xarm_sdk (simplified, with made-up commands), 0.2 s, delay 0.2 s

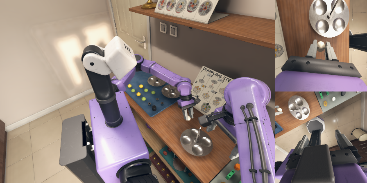R 369 -209 398, 0 0 -100, 0 -100 0, 94. L 484 93 119, 0 -41 -91, -100 -2 1, 29. Base. Camera 67 -373 863, 18 73 -66, 94 -32 -10
right.set_servo_cartesian([369.5, -209.0, 398.2, -180.0, -0.1, 0.1])
right.set_gripper_position(850)
left.set_servo_cartesian([483.7, 92.7, 118.5, 179.6, -24.4, -88.9])
left.set_gripper_position(261)
base.move(0.0, 0.0, 0.0)

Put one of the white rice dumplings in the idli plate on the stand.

right.set_servo_cartesian([369.4, -209.3, 398.1, -179.9, -0.1, 0.1])
left.set_servo_cartesian([486.1, 11.2, 100.1, 180.1, -24.8, -94.1])
left.set_gripper_position(247)
base.move(-0.1, 0.0, 0.0)
